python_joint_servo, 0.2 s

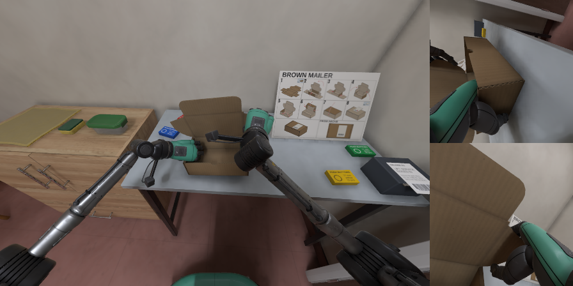R joints 35 24 -42 124 -31 -86 60, 559 -126 164, 63 -16 -76, 71 -28 64, 39, tips 15 20 124, 21 74 125, 4 74 125, -13 74 122, -28 76 109. L joints 31 35 -30 104 66 -53 -84, 556 86 20, 67 -13 -73, 14 99 -4, 4, tips 13 -37 123, 20 -55 124, 5 -55 123, -12 -55 120, -27 -61 109. Torso joints 215. Base. Head 0 34. Camera 157 0 468, 72 0 -69, 0 -100 0
right.servo_j([0.605, 0.416, -0.734, 2.164, -0.545, -1.503, 1.042])
right.gripper.move(0.039)
right.move_thumb(0.015, 0.020, 0.124)
right.move_index(0.021, 0.074, 0.125)
right.move_middle(0.004, 0.074, 0.125)
right.move_ring(-0.013, 0.074, 0.122)
right.move_little(-0.028, 0.076, 0.109)
left.servo_j([0.534, 0.607, -0.516, 1.823, 1.153, -0.926, -1.467])
left.gripper.move(0.004)
left.move_thumb(0.013, -0.037, 0.123)
left.move_index(0.020, -0.055, 0.124)
left.move_middle(0.005, -0.055, 0.123)
left.move_ring(-0.012, -0.055, 0.120)
left.move_little(-0.027, -0.061, 0.109)
torso.move(0.215)
base.move(0.000, 0.000, 0.000)
head.move(-0.002, 0.601)

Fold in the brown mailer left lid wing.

right.servo_j([0.648, 0.497, -0.615, 2.220, -0.268, -1.510, 0.896])
right.gripper.move(0.041)
right.move_thumb(0.015, 0.019, 0.124)
right.move_index(0.021, 0.075, 0.125)
right.move_middle(0.004, 0.075, 0.125)
right.move_ring(-0.013, 0.075, 0.122)
right.move_little(-0.028, 0.078, 0.109)
left.servo_j([0.533, 0.604, -0.518, 1.803, 1.172, -0.921, -1.498])
left.gripper.move(0.000)
left.move_thumb(0.019, -0.069, 0.106)
left.move_index(0.020, -0.038, 0.116)
left.move_middle(0.005, -0.049, 0.120)
